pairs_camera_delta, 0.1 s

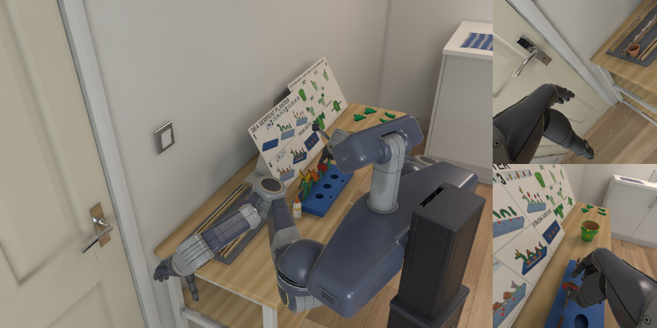R 311 -17 1851, -34 62 70, 56 -47 68, 10, tips 15 29 124, 15 64 125, 7 44 74, -10 40 66, -21 39 60. L -173 326 1234, 5 84 55, 69 37 -63, 96, tips 15 12 123, 21 -106 124, 4 -106 125, -13 -107 122, -28 -104 102. Base. Camera 1891, -5 -83 -55

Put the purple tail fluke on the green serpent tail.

R: position x=-1 y=-15 z=-10 rotation rx=+0.0 ry=-0.1 rz=+0.0 grip=-1 thumb thumb_x=+0 thumb_y=+0 thumb_z=+0 index index_x=+0 index_y=+0 index_z=+0 middle middle_x=+0 middle_y=+0 middle_z=+0 ring ring_x=+0 ring_y=+0 ring_z=+0 little little_x=+0 little_y=+0 little_z=+0 | L: position x=+0 y=+0 z=+0 rotation rx=+0.0 ry=+0.0 rz=-0.1 | base forward=+0 left=+0 turn_left=+0.0
